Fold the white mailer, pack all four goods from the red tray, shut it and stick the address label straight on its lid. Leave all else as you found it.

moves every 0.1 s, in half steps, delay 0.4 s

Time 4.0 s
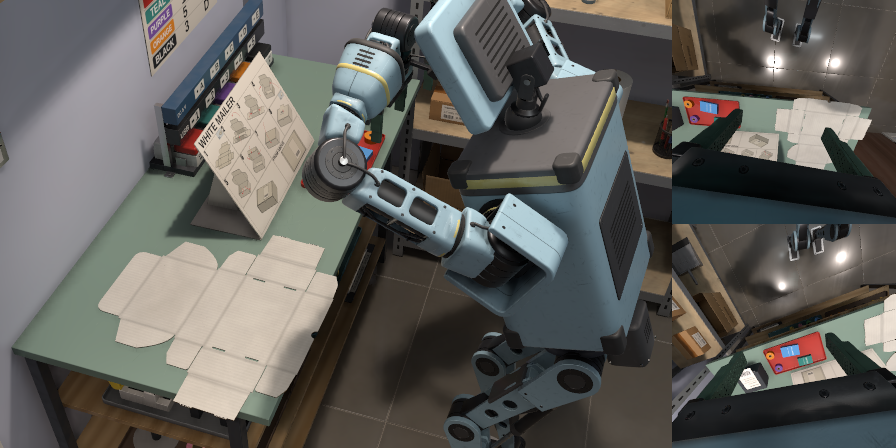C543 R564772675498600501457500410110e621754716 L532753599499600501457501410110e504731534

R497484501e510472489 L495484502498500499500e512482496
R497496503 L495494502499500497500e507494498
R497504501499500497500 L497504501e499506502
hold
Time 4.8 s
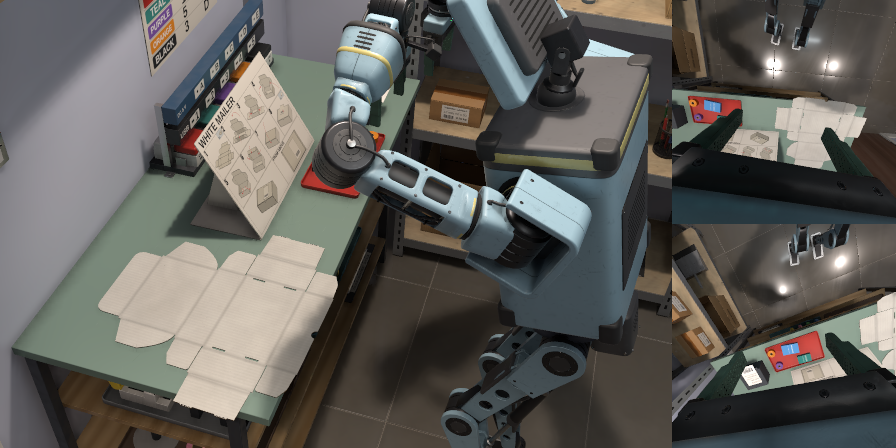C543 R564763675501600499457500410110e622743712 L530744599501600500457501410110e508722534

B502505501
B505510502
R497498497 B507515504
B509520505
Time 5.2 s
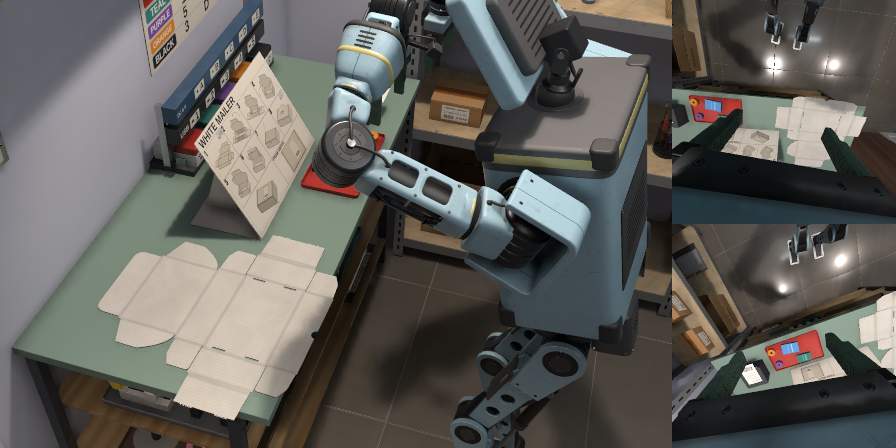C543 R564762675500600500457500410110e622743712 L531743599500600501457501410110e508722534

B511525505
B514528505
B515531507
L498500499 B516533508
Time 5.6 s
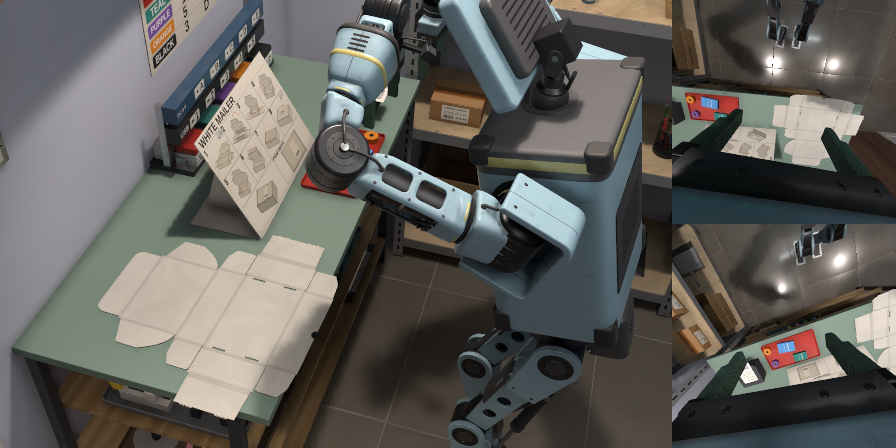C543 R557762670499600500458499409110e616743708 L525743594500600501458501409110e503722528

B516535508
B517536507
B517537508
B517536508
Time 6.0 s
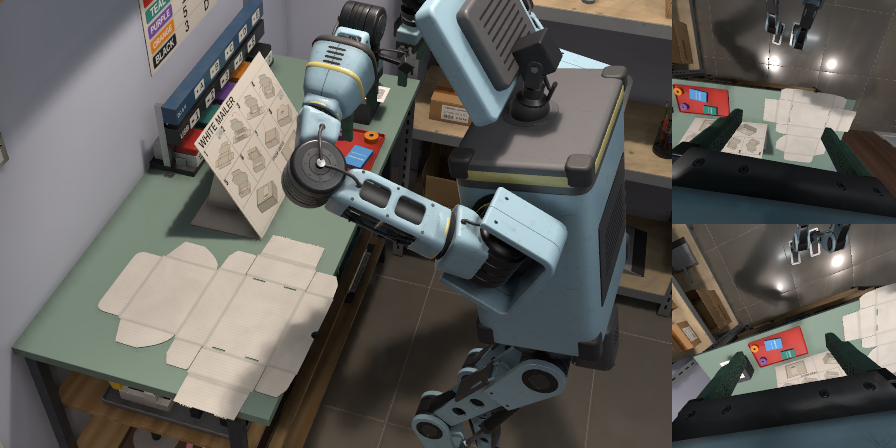C543 R546763661500600500459499409110e606743701 L515743584500600501459501409110e495722520

B517535508
B516534507
B514531507
B513528506
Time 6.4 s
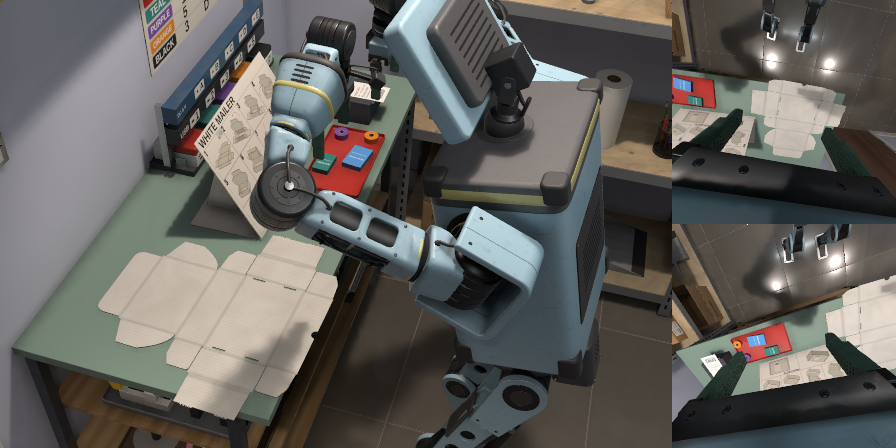C543 R528762646500600500462500408110e585743687 L499743569500600501462501408110e480722502

B512524505
B510520504
B507516504
B505511503
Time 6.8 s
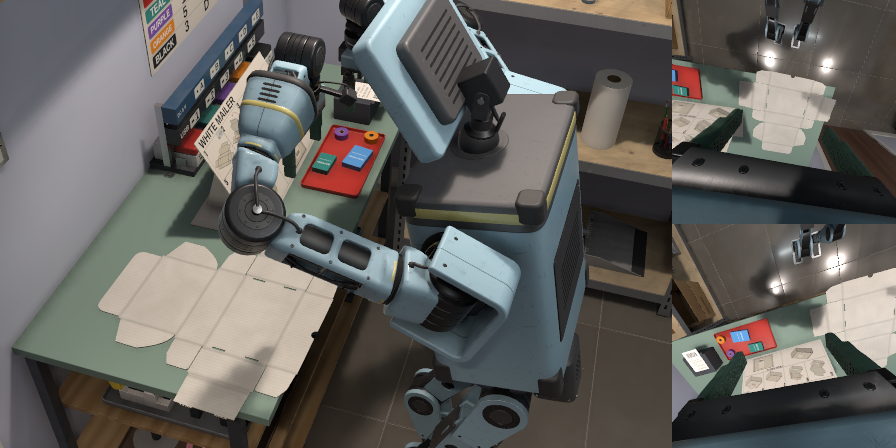C543 R516762636500600500463500407110e574743679 L488743558500600501464501407110e472722492

B503506501
hold
hold
hold
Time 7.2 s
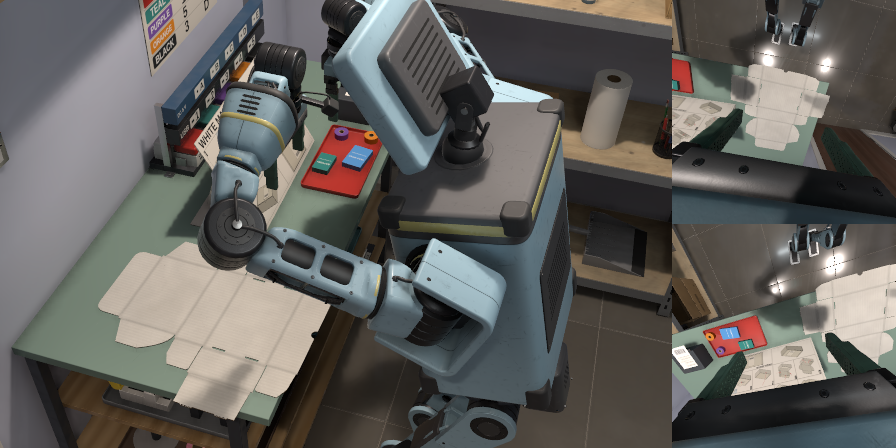C543 R508762629500600500465500406110e564743672 L481744550501600501465501406110e465722484

hold
hold
hold
hold
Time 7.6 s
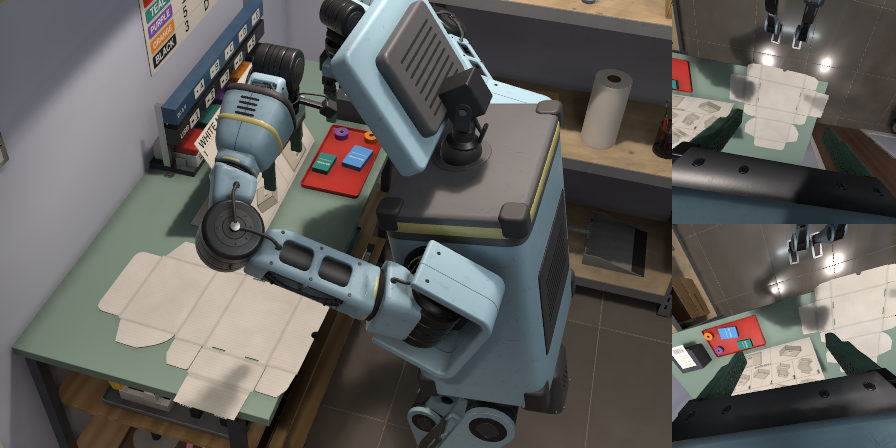C543 R508762628500600500465500406110e563743670 L481743550500600501465501406110e464722482

hold
hold
L497502501502500501500
L494502506503502503500
L490504511505504504500
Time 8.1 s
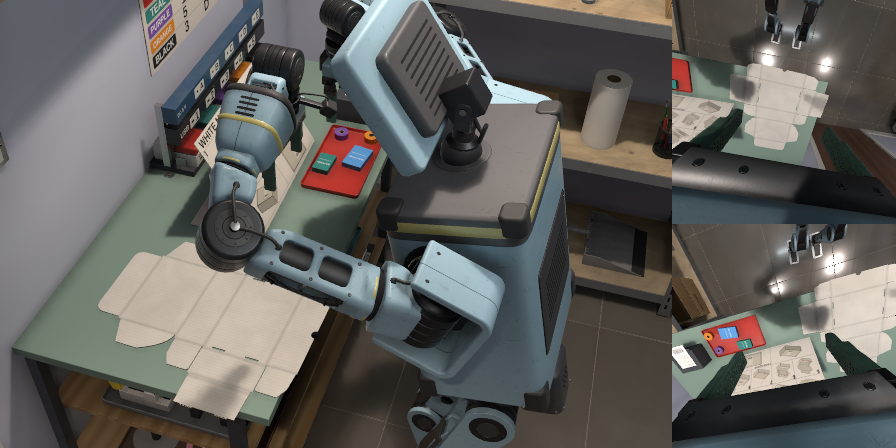C543 R507762628500600500465500406110e563743670 L481743550500600501465501406110e464722482

L486506514509504505500
L479508518510504508500e499500491
L473510522513508511500e500498489
L469510527514510514500e499500491
L464508529517510517500e499500491
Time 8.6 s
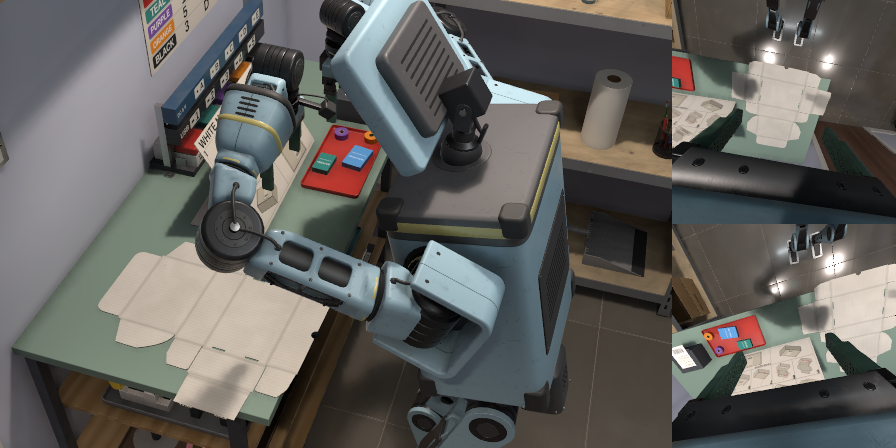C543 R507762628500600500465500406110e563743670 L479744551498600504463503407110e464723482

L458506534518512521500e498504489
L454504534519516524500e497506490
L447504536520520528500e497506486
L442502537518522532500e497506484
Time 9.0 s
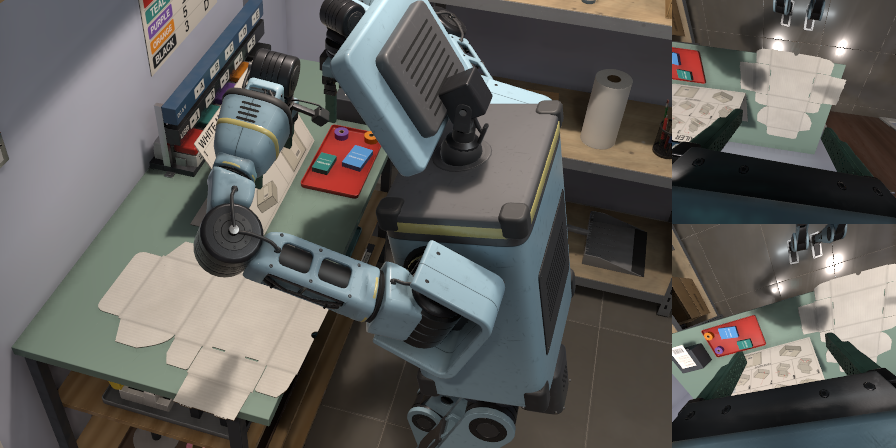C543 R507762628500600500465500406110e563743670 L474746556491599512458508410110e464722481

L440494538519524537500e497506484
L438488537519526543500e497506484
L438486537515528546500e496508482
L440478536513532552500e497506478
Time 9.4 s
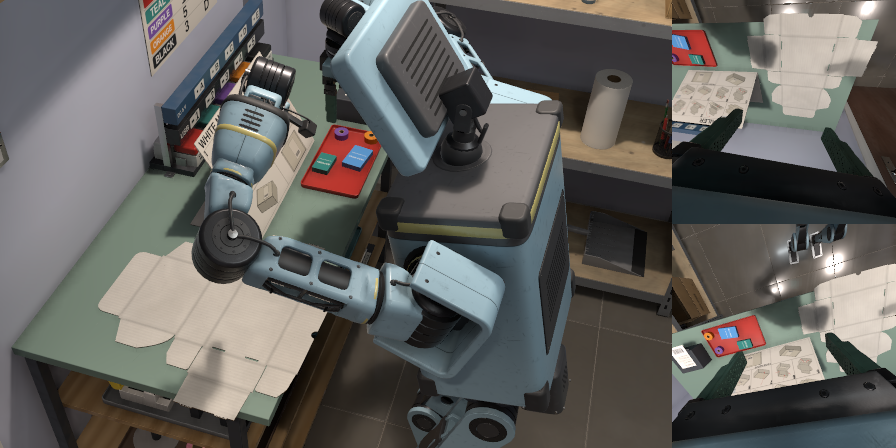C543 R507762628500600500465500406110e563743670 L462747565474592530444511418110e463724477

L441472534511534557500e497508478
L448466532507536562500e497510478
L455464531503538567500e497510478
L465462528498540570500e498510476
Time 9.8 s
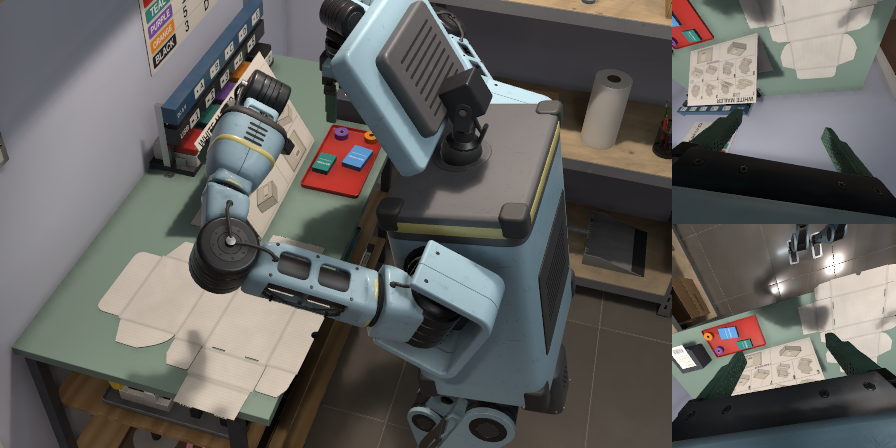C543 R507762628500600500465500406110e563743670 L451745572457578545429502430110e462725475

L476462525494540575500e497512478
L489462524492542580500e499510474
L503470520489542583500
L517472519486542586500
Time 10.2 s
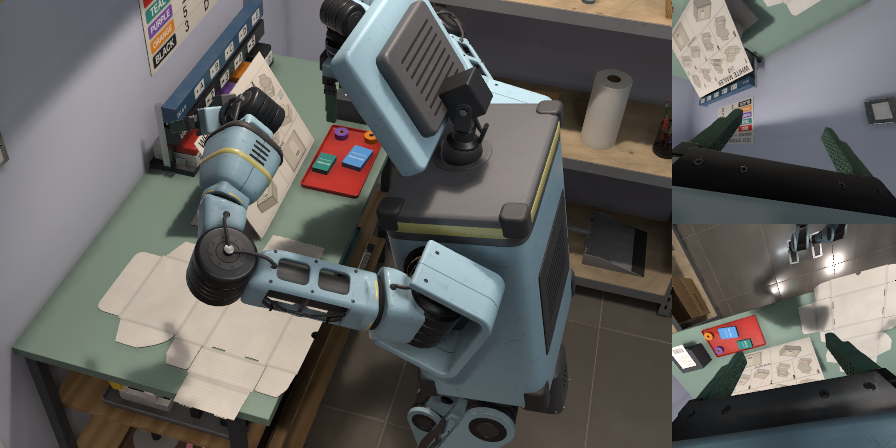C543 R507762628500600500465500406110e563743670 L438737580441547565419463454110e462727469

L531484515483540588500
L542498513481540589500
L552512508477542592500
L561526503477542594500
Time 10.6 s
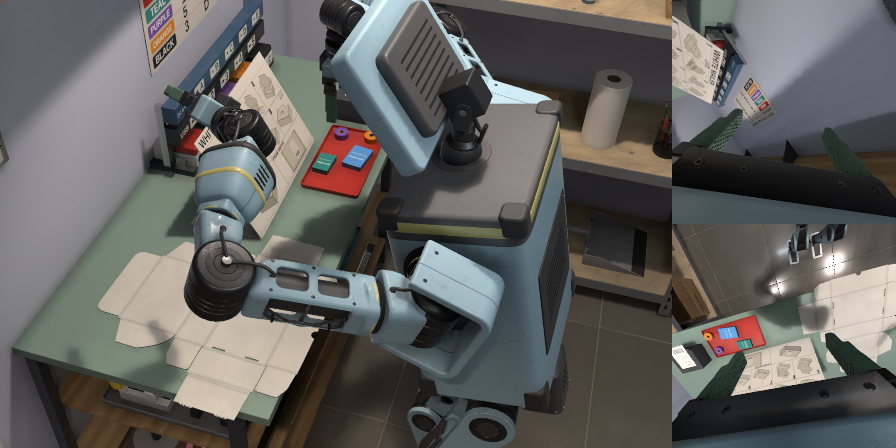C543 R507762628500600500465500406110e563743670 L437729585445517582447418481110e461729463

L570540495477542594500
L574556490476544591500
L574570482476546591500
L572584473476546591500
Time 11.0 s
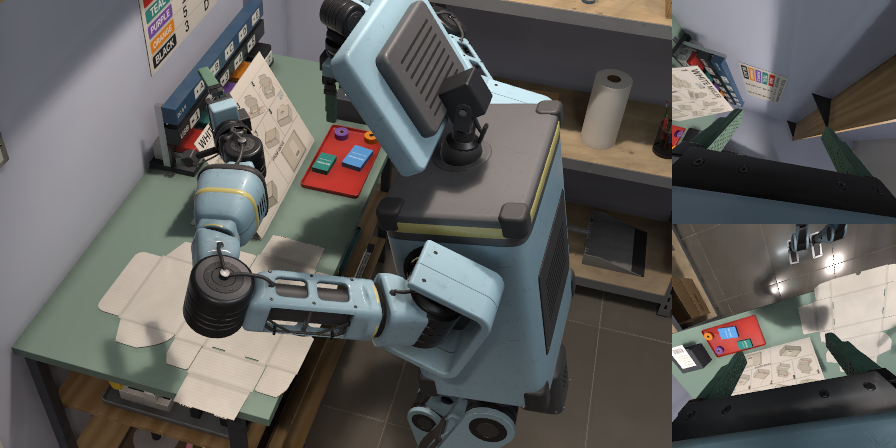C543 R507762628500600500465500406110e563743670 L447730587468499595511401503110e462732458

L567598462474546589500
L561606454476548585500
L554612445476552583500
L545616435476552578500
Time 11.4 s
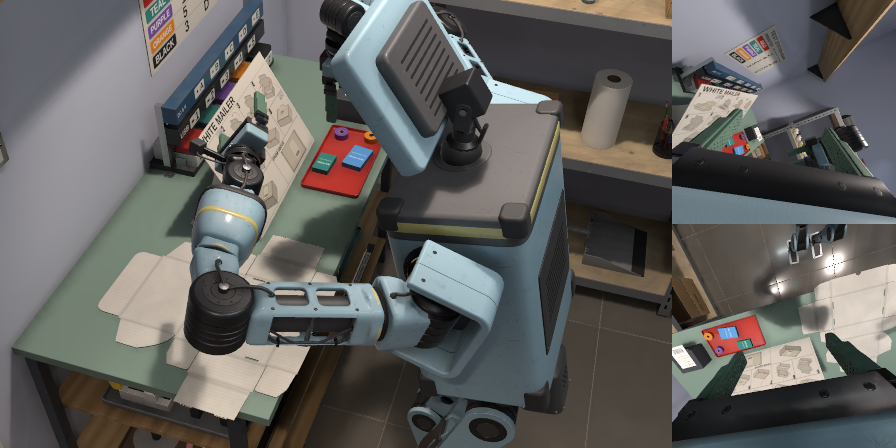C543 R507762628500600500465500406110e563743670 L463744584500506600574433504110e462735452

L535616427475552574500
L526614422475552570500e506510479
L517612417474554565500
L509606412474554561500
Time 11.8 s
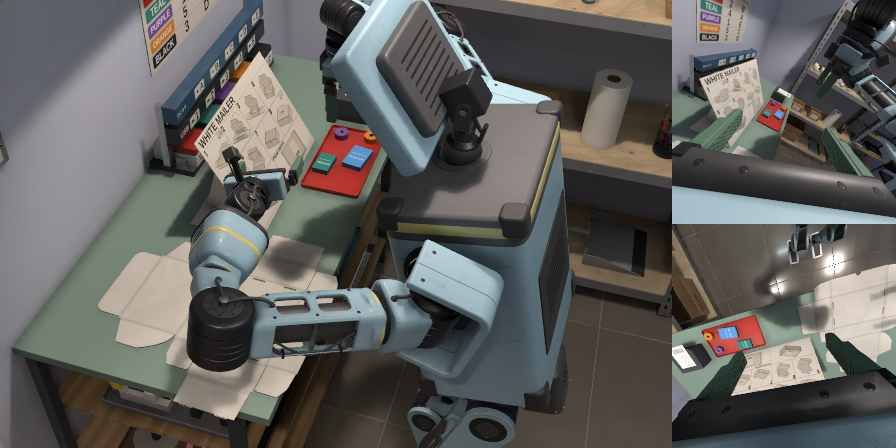C543 R507762628500600500465500406110e563743670 L476767573525531592597491477110e463737447

L500596411474552554500
L494588411473550550500e506508483
L488578410473548546500e506510483
L483570413474546542500e506506483
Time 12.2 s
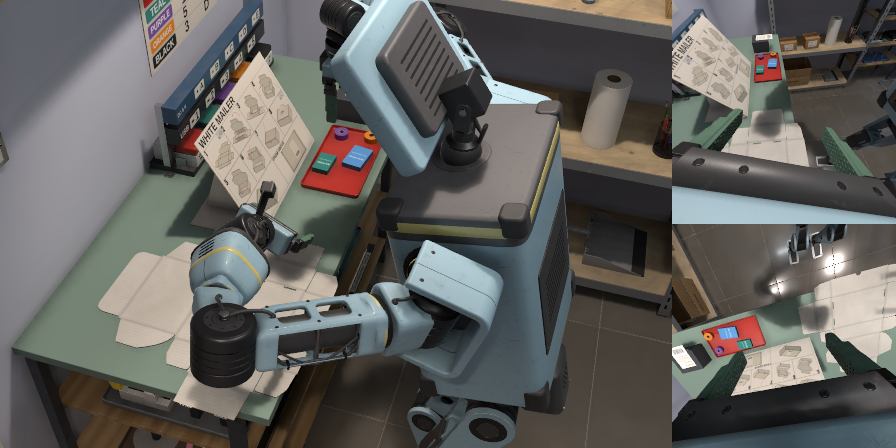C543 R507762628500600500465500406110e563743670 L481792556533562571574530440110e465739442

L479560418474544535500e505504487
L477550423476542532500e505504487
L477542428476538530500e506504489
L478536432478534526500e505504491
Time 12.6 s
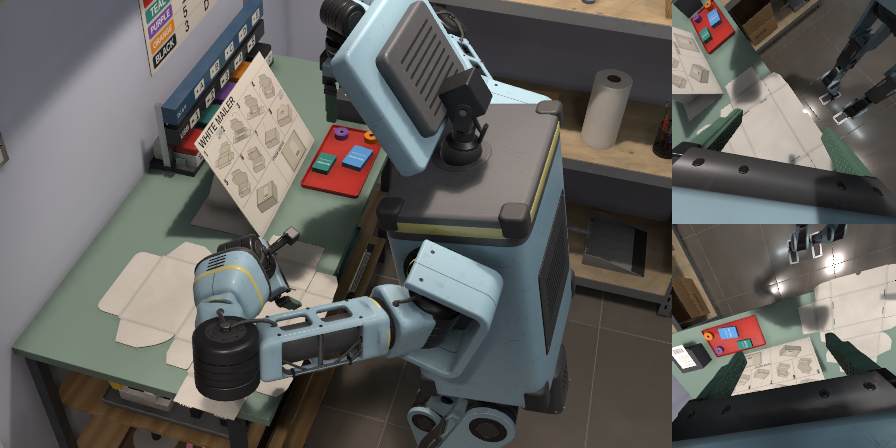C543 R507762628499600500465500406110e563743670 L479811536527585545532536413110e466741437

L479528441479530522500e503502491
L481524446481526518500e502504494
L480518455482522515500e502502494
L482514462485520512500e503502497
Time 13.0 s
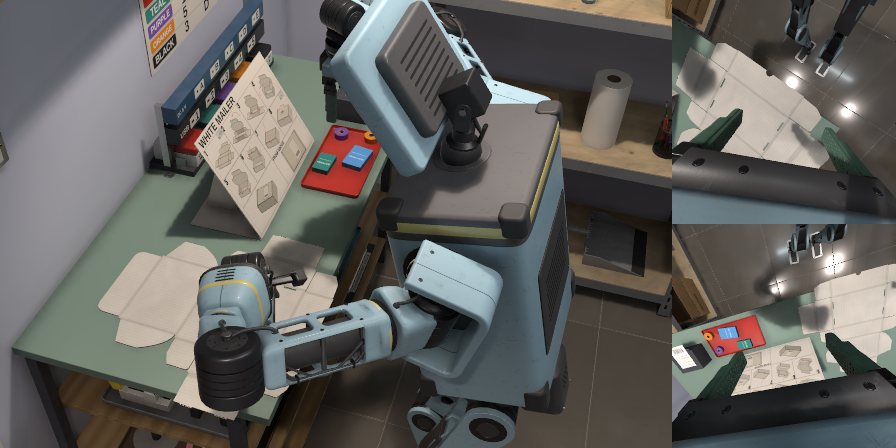C543 R507762628500600500465500406110e563743670 L475821521517595525500525403110e467742435

L486510467488516510500e504502495
L490508475490512509500e501502496
L493506483492508505500e499504496
L495502490495506502500e501502498
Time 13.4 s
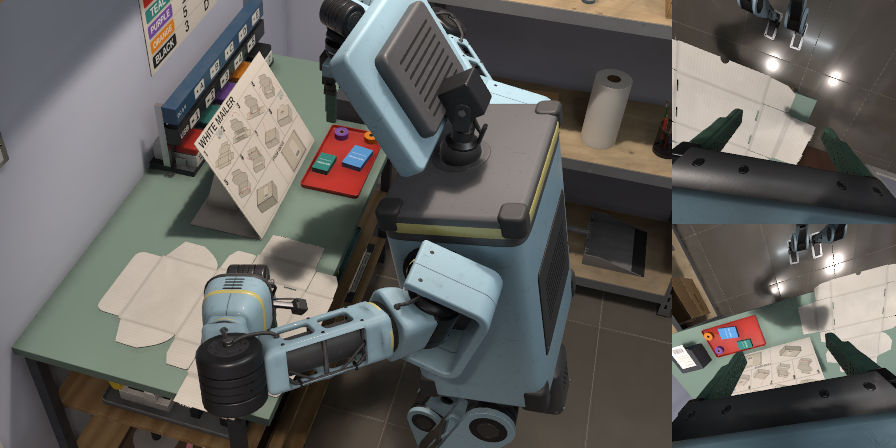C543 R507762628499600500465500406110e563743670 L470827508506600507475508404110e468743433

hold
hold
hold
hold
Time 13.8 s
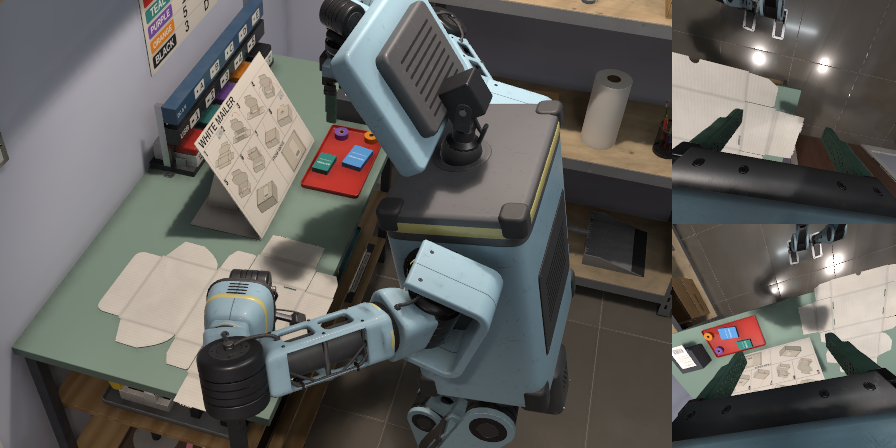C543 R507763628500600500465500406110e563743670 L468828503501600501467501406110e469744432

hold
R500500500
R496502501501498503500
R489504500501496504500
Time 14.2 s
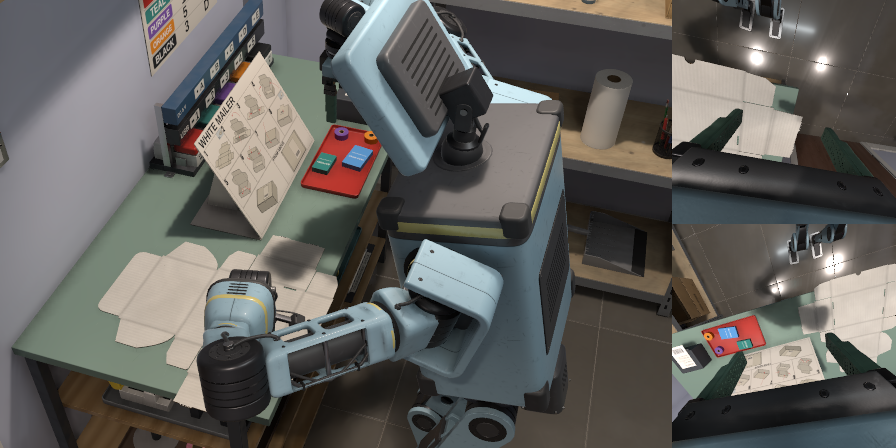C543 R507762628500600500465500406110e563743670 L467828503500600500466500406110e469744432

R484508503502494507500
R480510503503492510500
R473510503504488512500
R468510506505486515500e502500501
R462512505507484517500e506498502
R457512508510480520500e504502501
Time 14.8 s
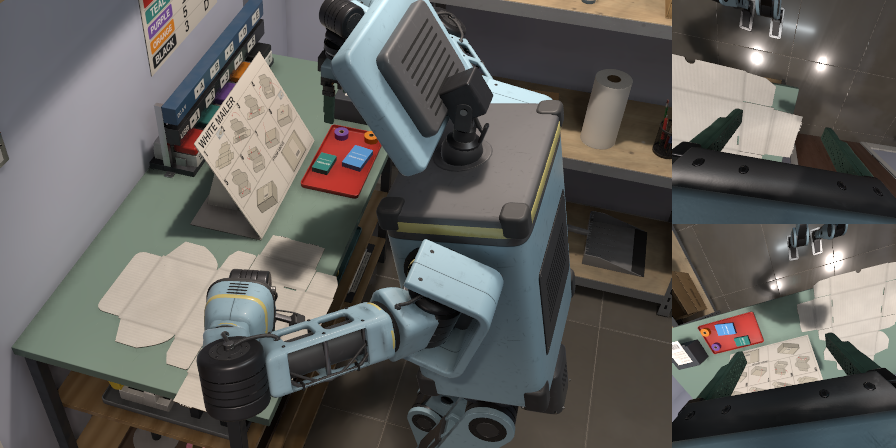C543 R505764629496600501468499405110e563744670 L467828503500600500466500406110e469744432

R452512508513476524500e502504501
R449512511515474524500e502504501
R445510512518470526500e503510503
R442506513523466530500e506508502
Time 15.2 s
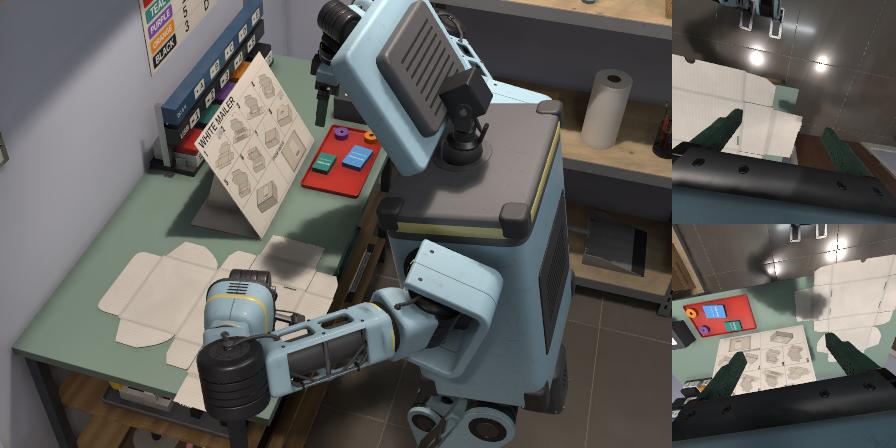C543 R498766629486599503477500403110e563744670 L467828503500600500466500406110e469744432

R440502512527464531500e506506502
R438496512532460531500e506506502
R436494511536456530500e504508501
R438488507542454530500e506508502
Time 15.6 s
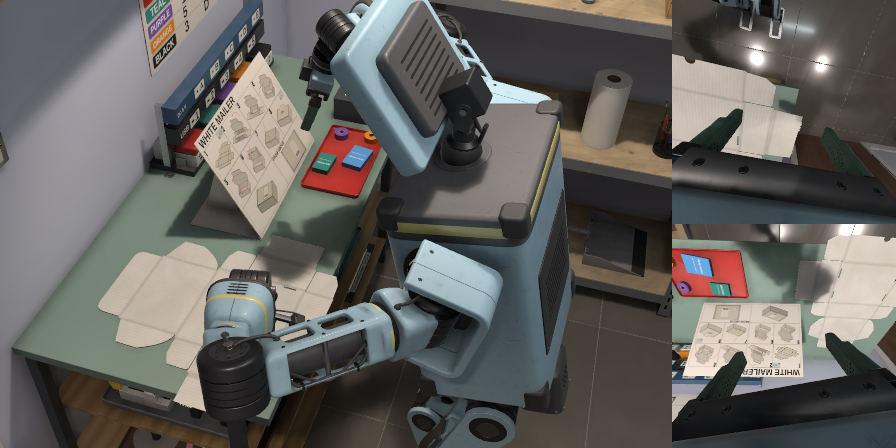C543 R485769632464593511499511401110e563746671 L467828503500600500466500406110e469744432

R440486502549452530500e504510501
R443478494554450532500e506510502
R447474487561448533500
R454472479565446532500
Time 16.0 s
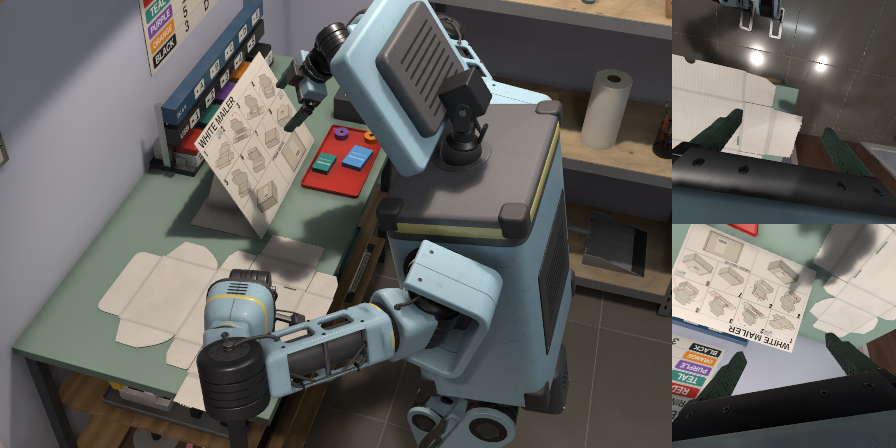C543 R472767635440578517524538411110e564747671 L467828503500600500466500406110e469744432

R460470469569446531500
R469470457576446532500
R479474448580446531500
R488476438584446532500
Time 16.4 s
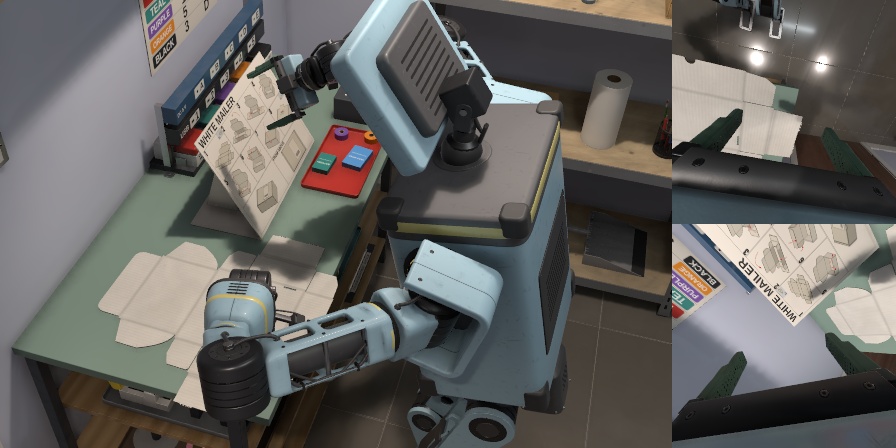C543 R459763633417553518538577449110e565749671 L468828503500600500466500406110e469744432

R499480427587448536500
R511490417586448538500
R521498406586448539500
R531508396583446541500
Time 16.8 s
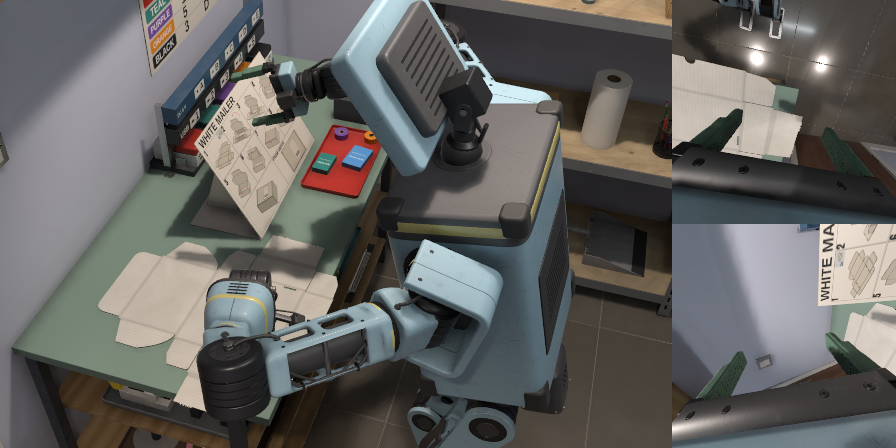C543 R454757625404528506528596507110e565751672 L467828503500600500466500406110e469744432

R541518387577444541500
R550530384570442540500
R559542383567438537500
R570554389562436535500
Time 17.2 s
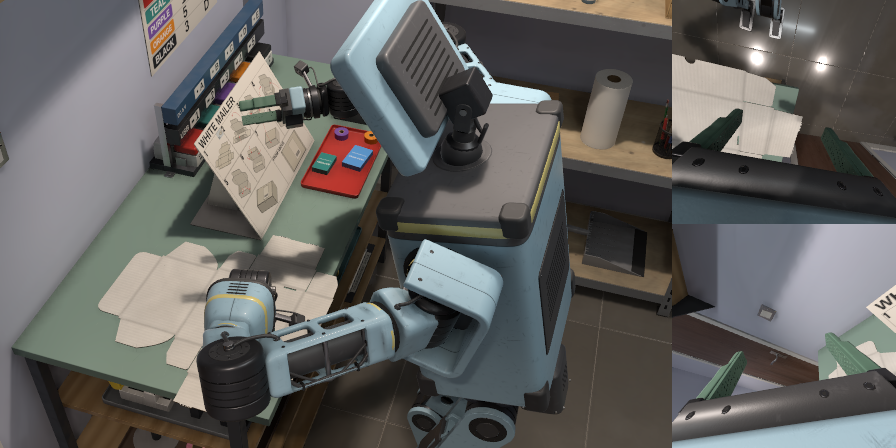C543 R455755607403505477488571569110e566753672 L468828503500600500466500406110e469744432

R577564400561436533500
R579578416559438530500
R579584433558438527500e469490491
R576590455559440526500e470494489
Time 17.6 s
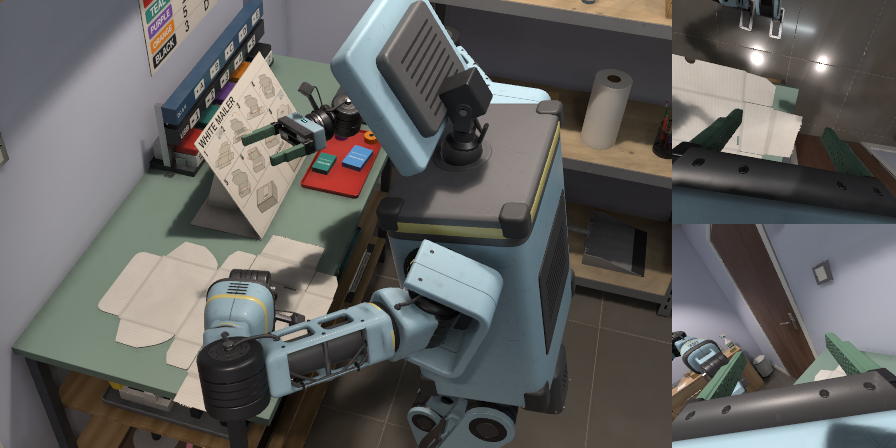C543 R468763579425503434435509575110e562756671 L468828503500600500466500406110e469744432

R568594478560444524500e470490489
R563594495558446521500
R557596514558448517500
R547590530556452516500e473486486
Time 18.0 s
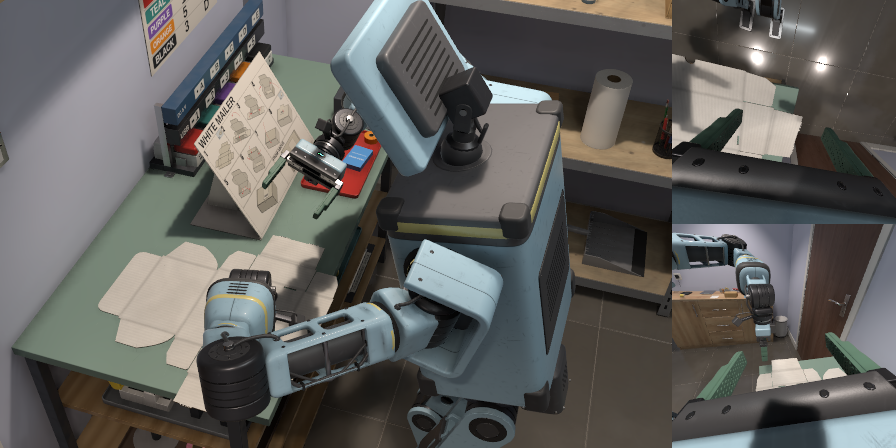C543 R486780562459525412412465531110e556754669 L468829503500600500466500406110e469744432

R536586541554456515500e477490487
R528578553553458513500e477488487
R521568559551462512500e477484487
R514560562547466511500e479486488
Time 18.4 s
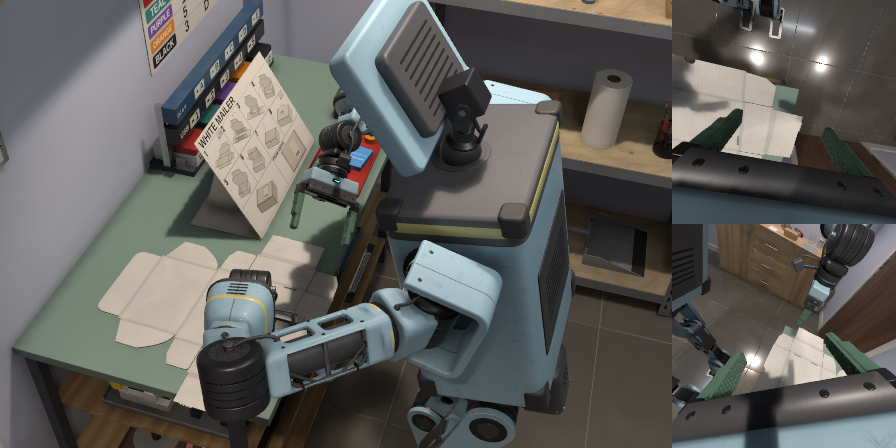C543 R498799561485555418415450482110e551751667 L467828503500600500466500406110e469744432

R507548564545468510500e481486489
R500538564542472509500e483488489
R497530561538476507500e484488490
R495522556536480507500e486490491
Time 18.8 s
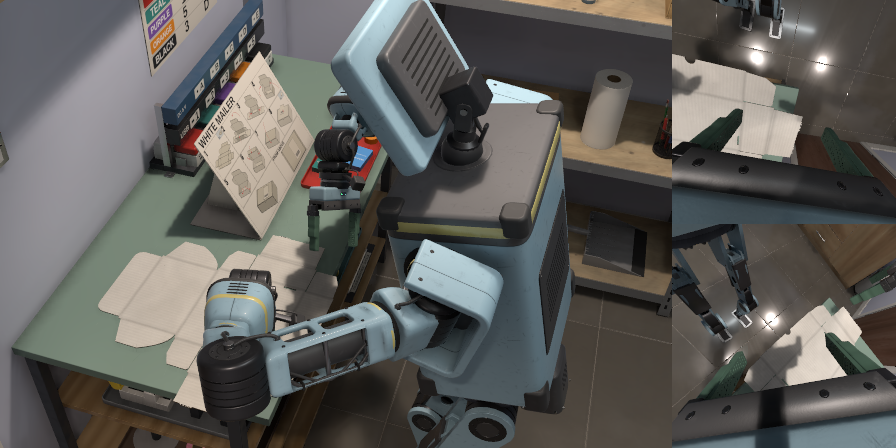C543 R505818574501585447436460435110e546748664 L468829503500600500466500406110e469744432

R494516551531482507500
R493514544526484505500
R493510538522488504500
R494504530518492502500
